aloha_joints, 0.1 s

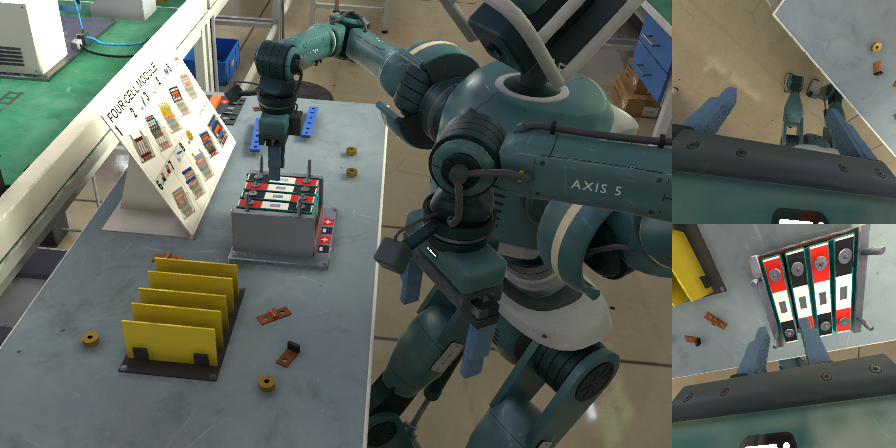R joints 112 94 -102 137 -84 98 75, 280 -349 191, 1 0 -100, -52 -86 -1, 38. L joints -14 128 38 122 131 -86 48, 328 257 330, 0 0 -100, 0 -100 0, 110. Torso joints 384. Base. Camera 674 681 824, -37 -73 -57, -90 43 4
[-0.247, 2.226, 0.659, 2.125, 2.278, -1.495, 0.829, 1.00, 1.959, 1.642, -1.777, 2.395, -1.465, 1.703, 1.305, 0.34, 0.384, 0.000, 0.000, 0.000]

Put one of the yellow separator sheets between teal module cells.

[-0.248, 2.228, 0.660, 2.124, 2.279, -1.495, 0.830, 1.00, 1.959, 1.643, -1.778, 2.394, -1.466, 1.703, 1.303, 0.34, 0.384, -0.001, 0.000, -0.013]
